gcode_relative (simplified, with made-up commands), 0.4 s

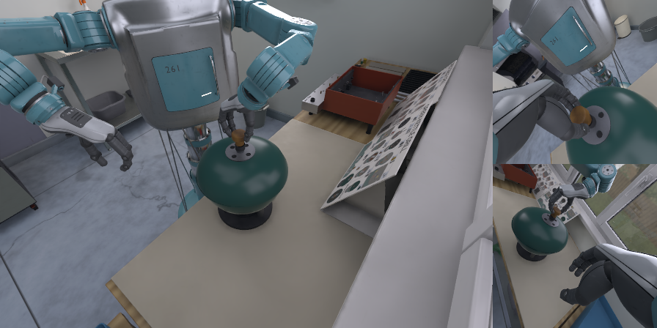R 481 -240 1141, -1 0 -100, 52 85 0, 39, tips 15 20 125, 24 73 125, 6 74 125. L 457 58 1105, 0 -1 -100, 87 49 -1, 34, tips 16 -23 124, 24 -72 126, 7 -71 126. Base. Camera 962 -100 1492, -69 24 -68, 37 93 -5

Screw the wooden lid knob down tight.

T1 G91 G1 X0.0 Y0.0 Z0.0 A0.0 B0.0 C0.0 S38.5
T2 G91 G1 X0.6 Y1.2 Z-0.8 A0.1 B-0.2 C20.9 S41.6
T2 M100 (thumb) 0.2 6.6 0.3
T2 M100 (index) 0.0 -5.4 0.0
T2 M100 (middle) 0.0 -5.9 0.1
